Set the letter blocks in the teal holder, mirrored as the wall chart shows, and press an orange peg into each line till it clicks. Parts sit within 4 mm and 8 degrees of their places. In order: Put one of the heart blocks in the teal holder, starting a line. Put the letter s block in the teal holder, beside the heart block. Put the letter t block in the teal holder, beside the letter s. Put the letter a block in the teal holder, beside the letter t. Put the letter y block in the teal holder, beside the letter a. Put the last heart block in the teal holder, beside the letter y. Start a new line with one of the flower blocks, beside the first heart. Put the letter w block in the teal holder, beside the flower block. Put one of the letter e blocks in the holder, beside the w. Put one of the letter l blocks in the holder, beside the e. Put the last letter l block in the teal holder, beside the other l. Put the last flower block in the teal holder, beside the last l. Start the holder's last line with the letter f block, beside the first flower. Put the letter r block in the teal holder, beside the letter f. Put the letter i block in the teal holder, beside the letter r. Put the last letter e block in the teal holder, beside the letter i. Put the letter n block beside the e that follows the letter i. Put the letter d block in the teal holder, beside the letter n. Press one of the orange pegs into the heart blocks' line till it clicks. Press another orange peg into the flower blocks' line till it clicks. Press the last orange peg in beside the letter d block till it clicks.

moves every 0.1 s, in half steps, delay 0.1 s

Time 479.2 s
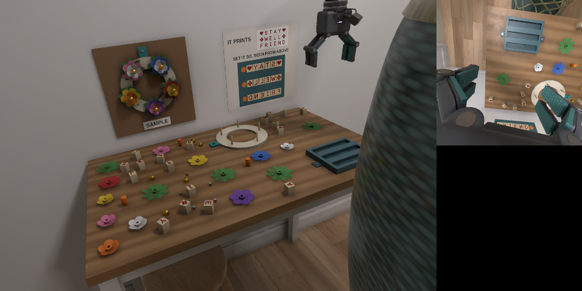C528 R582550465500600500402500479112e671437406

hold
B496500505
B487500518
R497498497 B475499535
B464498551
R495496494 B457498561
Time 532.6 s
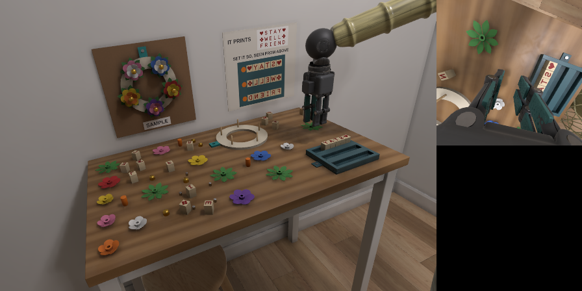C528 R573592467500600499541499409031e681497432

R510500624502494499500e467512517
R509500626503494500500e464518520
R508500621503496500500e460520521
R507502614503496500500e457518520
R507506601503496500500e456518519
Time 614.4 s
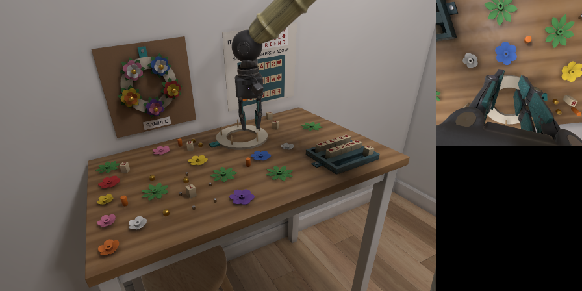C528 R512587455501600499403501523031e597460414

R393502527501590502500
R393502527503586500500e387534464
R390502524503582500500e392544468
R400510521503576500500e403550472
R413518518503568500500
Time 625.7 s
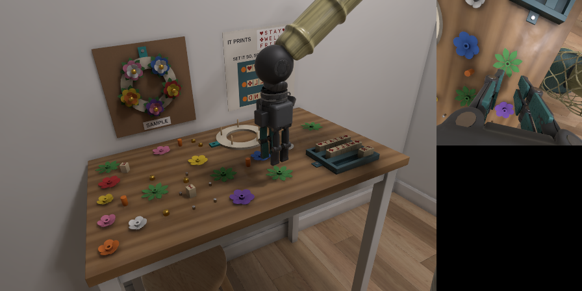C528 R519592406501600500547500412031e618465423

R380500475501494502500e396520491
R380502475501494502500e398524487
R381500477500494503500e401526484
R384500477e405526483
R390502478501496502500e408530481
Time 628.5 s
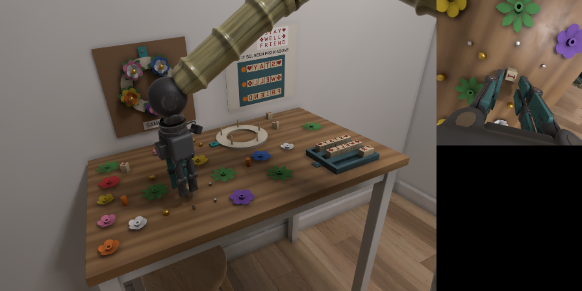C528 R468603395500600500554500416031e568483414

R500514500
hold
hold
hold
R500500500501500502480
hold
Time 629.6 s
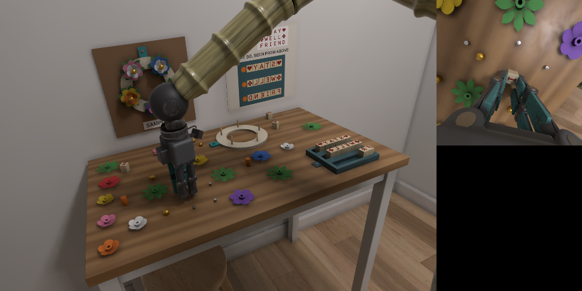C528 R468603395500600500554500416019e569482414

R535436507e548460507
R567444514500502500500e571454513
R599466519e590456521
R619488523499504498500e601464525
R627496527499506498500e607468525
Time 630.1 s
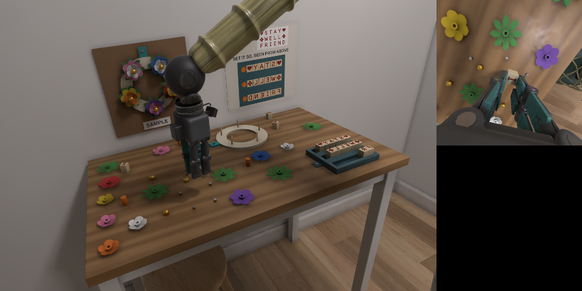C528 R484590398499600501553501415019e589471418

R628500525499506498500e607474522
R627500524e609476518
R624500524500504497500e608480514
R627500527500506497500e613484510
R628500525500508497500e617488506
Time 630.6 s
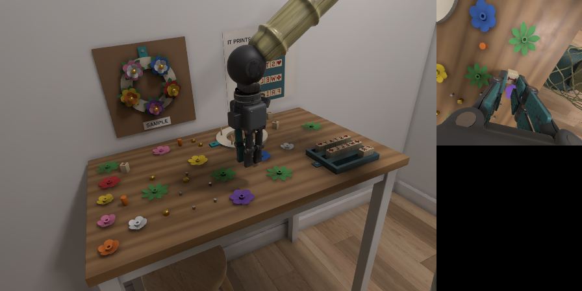C528 R518590405499600501549501413019e620464423

R628502525499506498500
R626502525499506498500
R626500525500506497500e624500492
R626500525500506497500e632508489
R627500527500506497500e635514483
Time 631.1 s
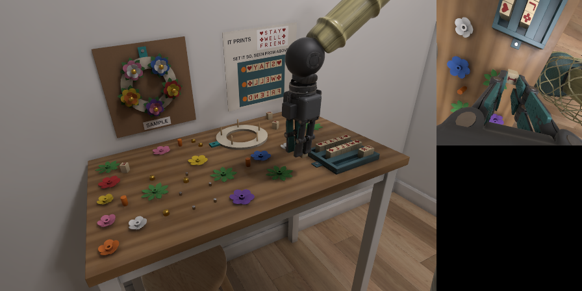C528 R552590412499600500544501410019e654464422

R620502525500506497500e630520477
R610502522500506497500e622522474
R595504520500506497500e603524474
R575506515500504497500e581522479
R554510512e555520485
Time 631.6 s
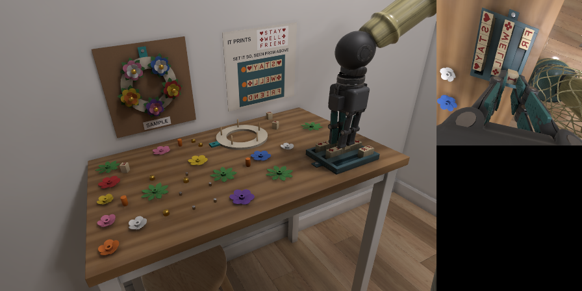C528 R581591418499600500539500408019e686471416

R535512507500502497500e530514493
R518514503
R507510502502502499500
R501506502
hold
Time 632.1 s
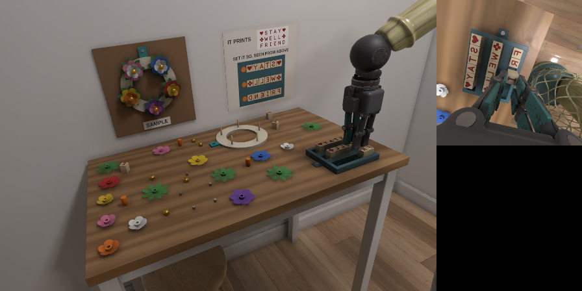C528 R588594420500600500538500407019e690473415

hold
R500514500
R502526499
R500532500
R500528500
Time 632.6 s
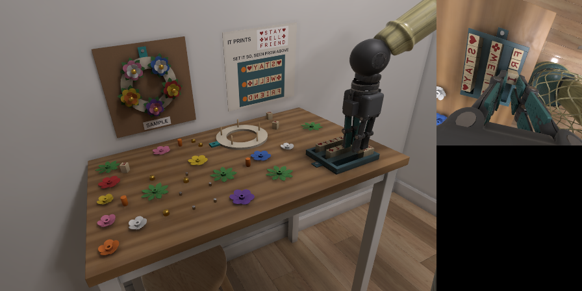C528 R588599420500600500538500407019e688474417

R503522500e495512509
R504516499e498514507
R503512500500500500500
R500508500
hold
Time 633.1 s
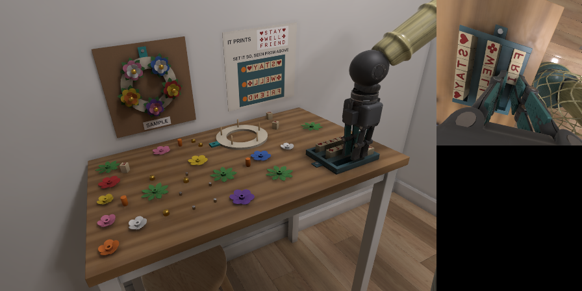C528 R589603420500600500538500407019e687476419

hold
R500500500500500500512
hold
hold
hold
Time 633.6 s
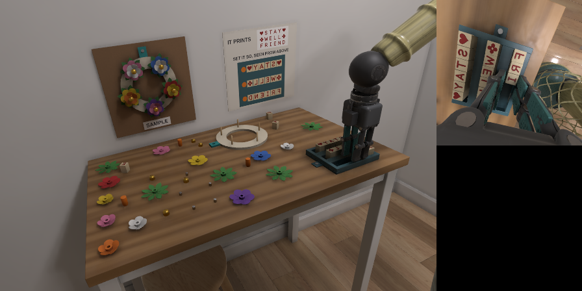C528 R589603420500600500538500407031e687476419

R499488498
R499468498
R480454501498502501500
R449450504498504504500e474480501
R416462508498504504500e438478516
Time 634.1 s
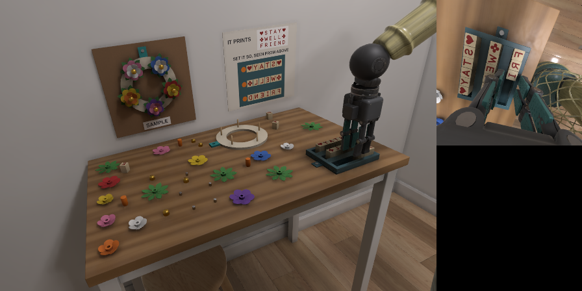C528 R586596420499600500537500407031e686472417

R391478510498506504500e403478527
R376492510498506507500e386484533
R373496510496508508500e386492533
R371498511498510510500e391500529
R373500513497510513500
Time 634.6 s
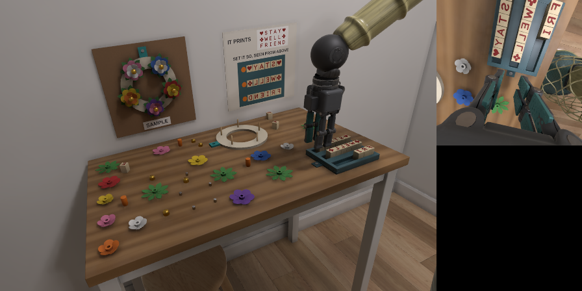C528 R555591423495600498531500405031e656468425

R374500512497510513500
R371498511497510513500e403512518
R371498511497512513500e409516516
R373498513499512514500e411518512
R375498513499512514500e411518506
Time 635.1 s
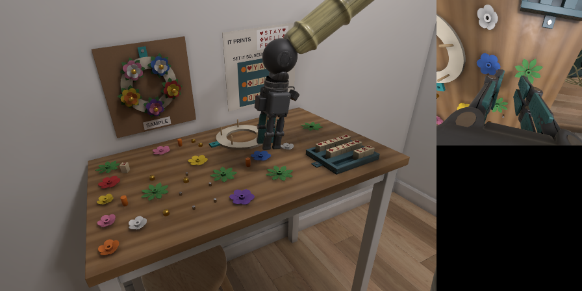C528 R517591426484599496520500402031e630472429

R375498513499512514500e414520504
R373498513499514514500e413522502
R373498513499514514500e412524498
R373498513500514516500e412524495
R373498513500514516500e413526492
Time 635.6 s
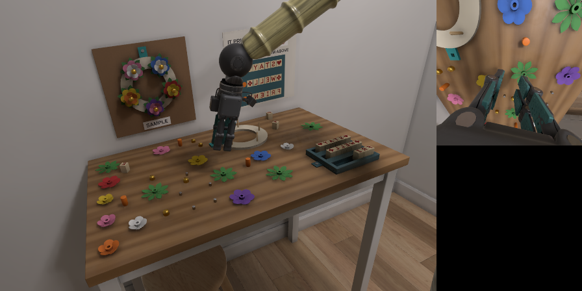C528 R487591429474596497510499400031e605478429

R373498513500512516500e412528488
R374498514502512514500e412532485
R374498514502514514500e411534481
R374498512502512514500e408536478
R375498513502512512500e410540474
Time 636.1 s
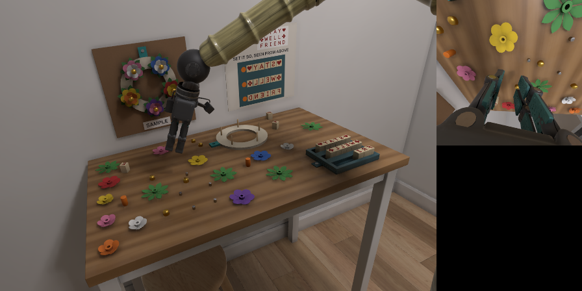C528 R450590432461592500497499400031e581487424

R377498515502512512500e407544471
R380500512502510512500e412546467
R391502510503510510500e419546466
R410506511503508510500e432542468
R427510509503508510500e447538474
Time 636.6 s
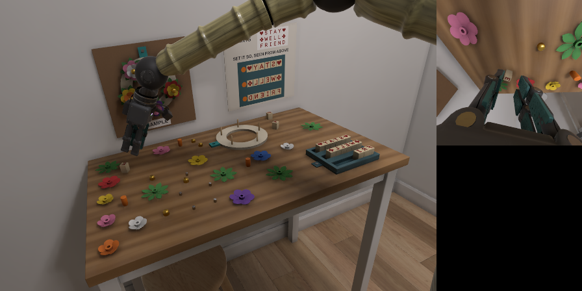C528 R420590435455589504489499401031e559500416

R448512507504508507500
R470516504504506507500
R488514505
R497512503
hold
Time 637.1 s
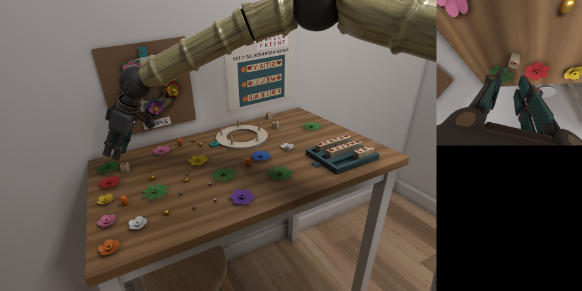C528 R412594436451587507485500401031e553505413

R500504500
hold
hold
hold
R502512499500502500500
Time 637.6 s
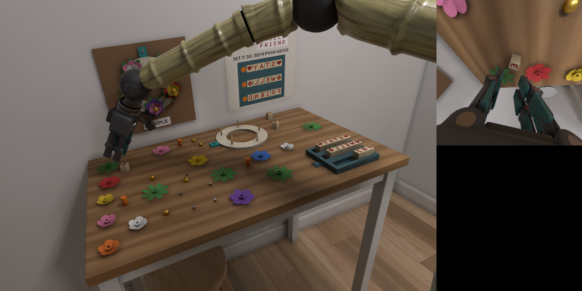C528 R412594436451587508485500401031e553505413

R503526500
R503532500500502500500
R501528502
R502520499
R500514500
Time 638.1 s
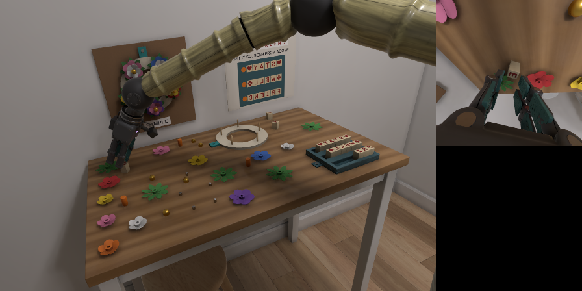C528 R412602436451587508483500401031e552508413

R500506500
R500502500
hold
hold
R500500500500500500480
hold
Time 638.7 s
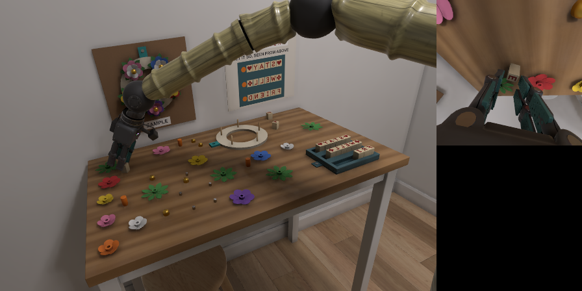C528 R412602436451587508483500401031e551509413

hold
hold
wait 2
R499488498
R499468498
R512448498e522470508
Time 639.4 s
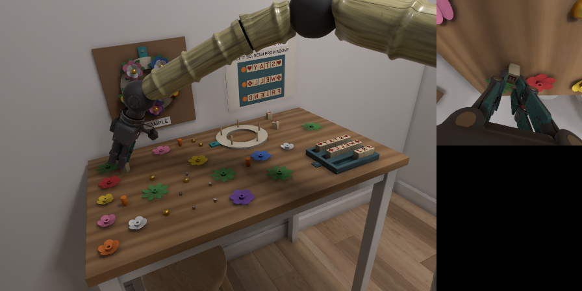C528 R412601436451587508483500401019e552507412

R533436496500498500500
R563444494500496500500
R596464490500494500500
R618482488499492498500
R626494486499490498500e605444538
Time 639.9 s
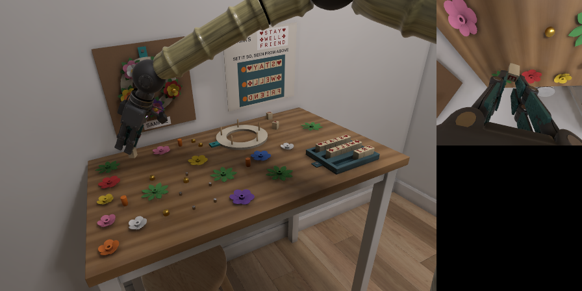C528 R428588434450586508486501401019e570489418

R626500486499490498500
R626502486497490497500
R626500486497488497500
R626502486499488498500e610476528
R627502487499488498500
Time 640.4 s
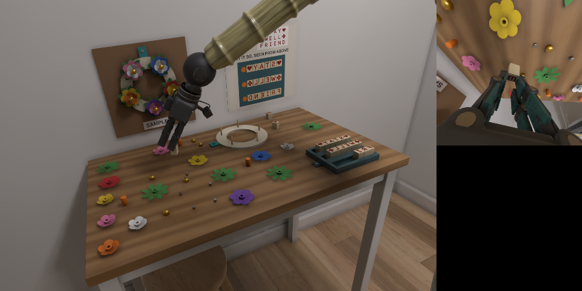C528 R462588431449586503495501400019e598477425

R627502487499488498500
R626502486499486498500
R625500484499486498500e625504521
R625502487500486497500e629514520
R627502487499486498500e632518514
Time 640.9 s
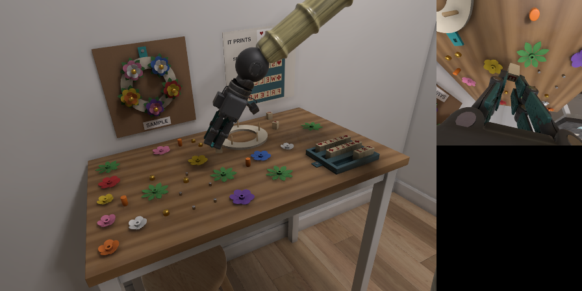C528 R495588427449586497506501400019e630474430

R626502486499486498500e634522508
R623500485499486498500
R625502487499486496500
R626502486499486498500
R626502486499486498500e646552482
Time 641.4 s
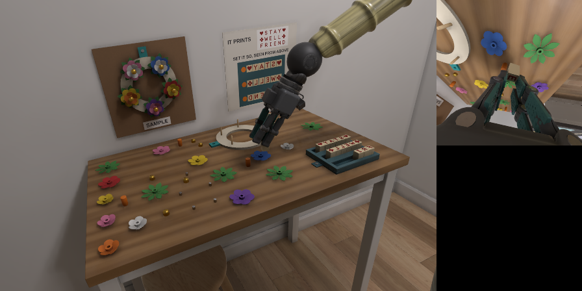C528 R532588424450586491520501402019e666480429

R627502487499486498500e650560473
R625502487500488497500e644562463
R623502485500488497500
R616502486499488498500
R608502488499490498500
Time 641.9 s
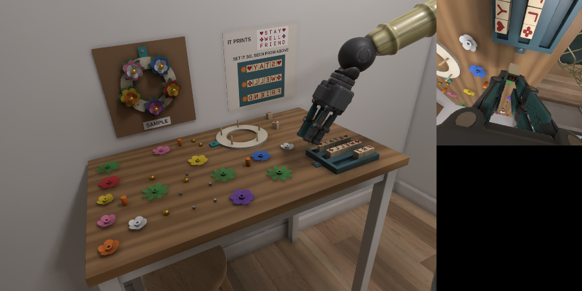C528 R563588421451586486529501404019e707498418

R590506489499490496500
R572508492500492497500
R552512493500494497500
R535514495499494498500
R519514497
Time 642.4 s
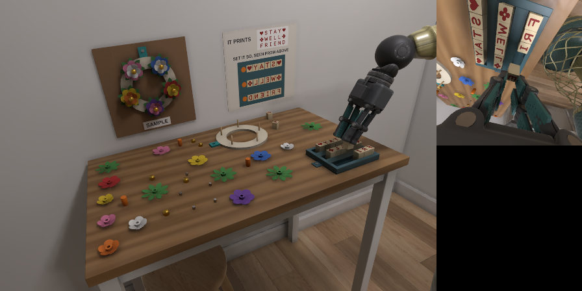C528 R583590419453586482536501407019e726514407

R506510500
R502506499
hold
hold
hold
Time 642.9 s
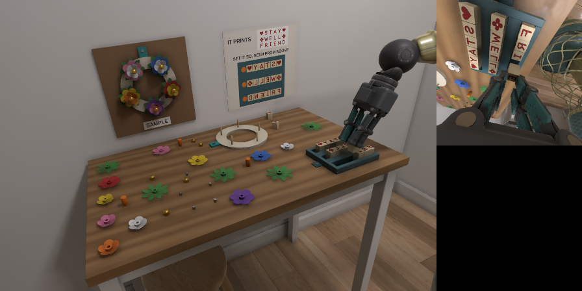C528 R584592418453586481537500407019e726515407

R500512500499498498500
R500526500e494506508
R500532500
R500530500
R503522500
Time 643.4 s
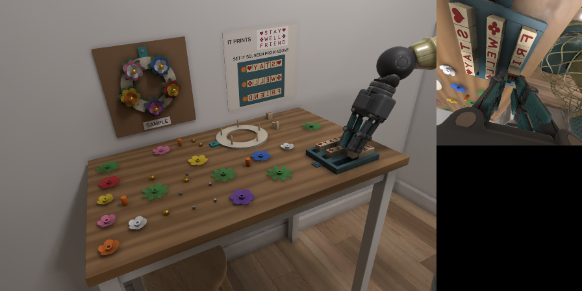C528 R585598419454587480538499408019e725516409

R503516500
R503510500
R500506500
hold
hold
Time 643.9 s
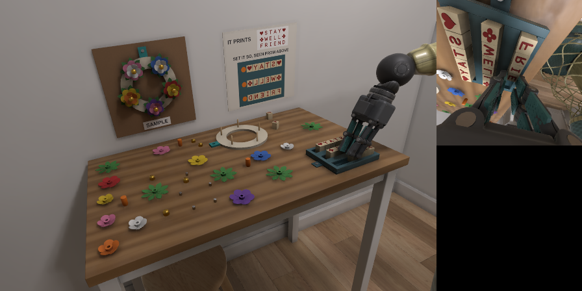C528 R585601419454587480538499408019e725516409

R500500500
hold
R499500498500500500512
hold
hold
hold
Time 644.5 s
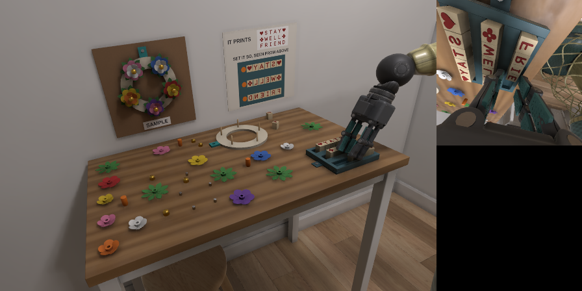C528 R585601419454587480538499407031e725516409

R500496500
R500478500
R495458504502500499500
R482444525505494496500
R467446551505490491500
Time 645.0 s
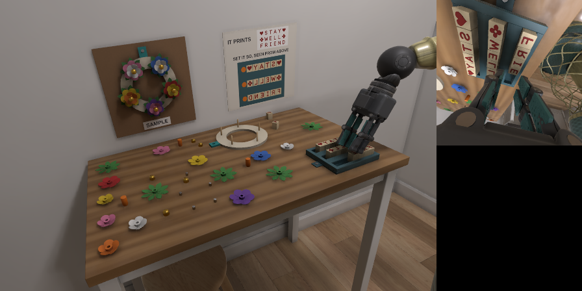C528 R583591423456588481541501409031e724513409

R451466578505486488500e413420552
R441486594507484486500e388426563
R436498604508482485500e377436564
R434502608510480484500e368446561
R432504606511478483500e366458555
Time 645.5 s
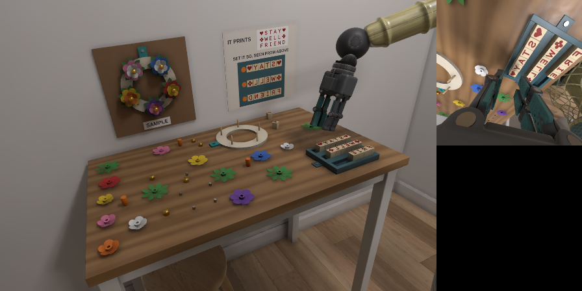C528 R569589446470594481553500415031e694494424

R434504608515476480500e369472550
R435504609516476482500e371478543
R437504608517478483500e375484534
R442506599518478485500
R448508588517478486500
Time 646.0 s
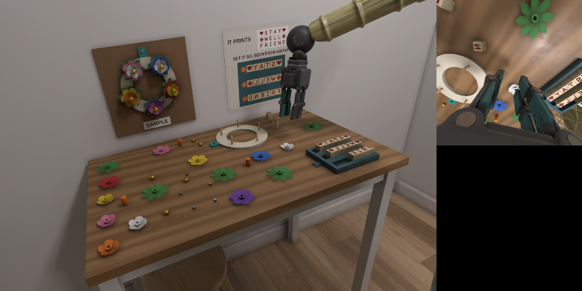C528 R551590474490599488571499429031e660489435

R458512574517480489500
R466516560515484490500
R481518539514486491500e455508509
R492518522512490493500
R499516508507494496500
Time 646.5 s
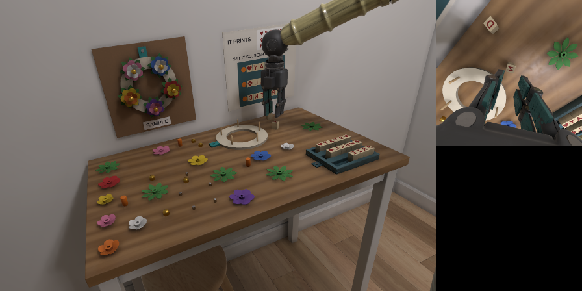C528 R543594488500600499580499441031e643490438

R500510503
hold
hold
hold
R502520499
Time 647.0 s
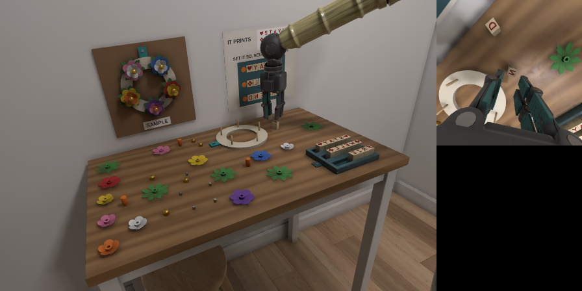C528 R543595488500600500581500442031e642491438

R503540500
R501542502
R500532500
R499520498
R499512498
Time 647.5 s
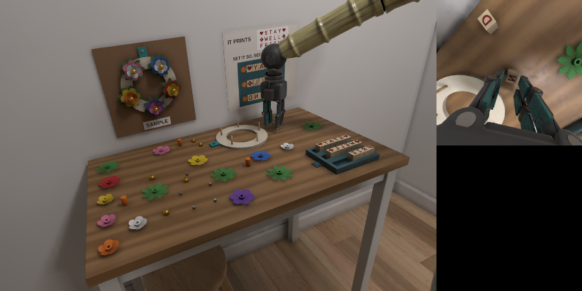C528 R544604488500600500581500442031e640494440

R499506498
hold
hold
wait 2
R500500500500500500480
hold
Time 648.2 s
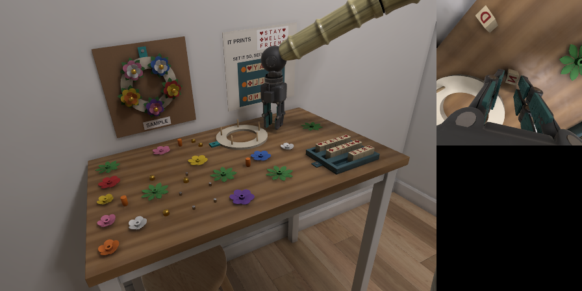C528 R543605488500600500581500442031e640494440

hold
R499498498
R499494498
R499476498e509496498
R502456496
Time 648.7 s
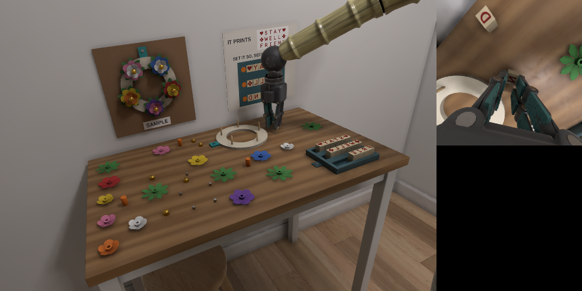C528 R543603488500600500581500442019e641494440

R510440478500502500500
R521434454500506500500
R537452422500512500500e558454472
R549476396499516498500e569458471
R555494386499520498500e566462470
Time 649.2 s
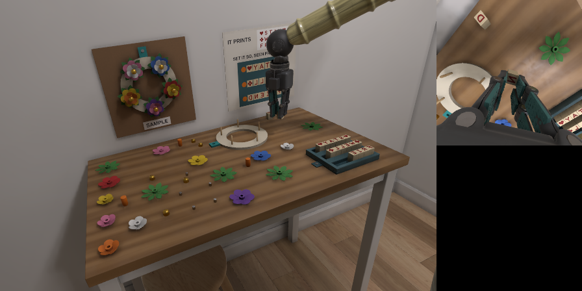C528 R549591476499600501577501436019e653483433

R554496384497522500500e562464469
R553500383497524500500e560468468
R554500384499524498500e555472469
R554500384497524497500e550472469
R554500387496526498500e548474467
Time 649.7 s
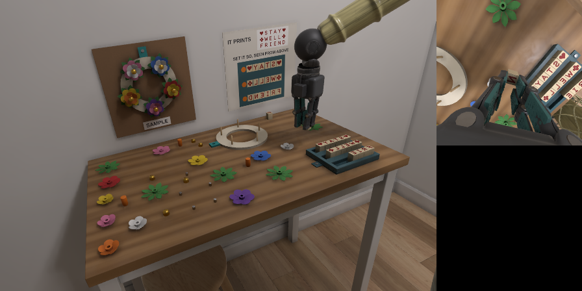C528 R564590445499600501562501422019e669474425

R549502394497526500500e542476470
R545502405499524498500e535480473
R537506422499520498500e525484479
R530508439499518498500e517490486
R519512461499516498500
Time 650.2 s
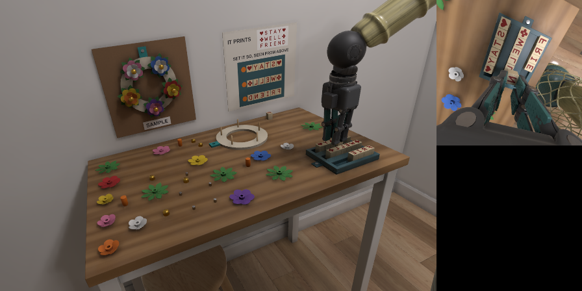C528 R577591419500600501543501410019e678469418

R511514475499512498500
R504512489
R500506497
R500502500
hold
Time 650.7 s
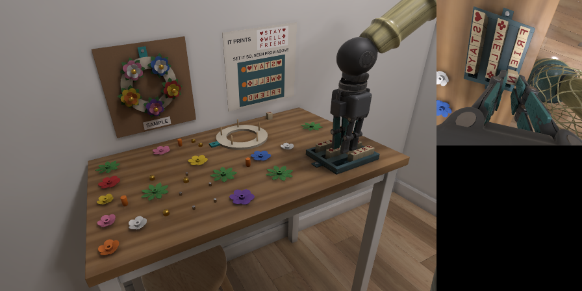C528 R578594416500600500538500407019e677468418

hold
R500514500
R503528500
R501534502
R500528500
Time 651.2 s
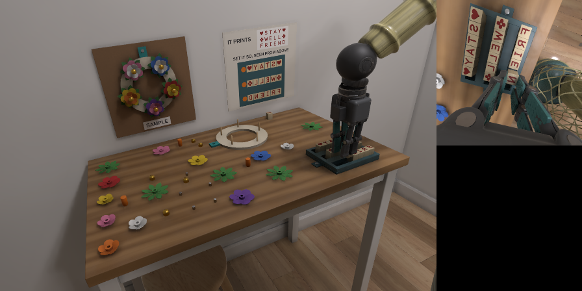C528 R579600416501600500538500407019e675470420

R502522499
R503516500e501512507
R503512500
R503508500
R500504500
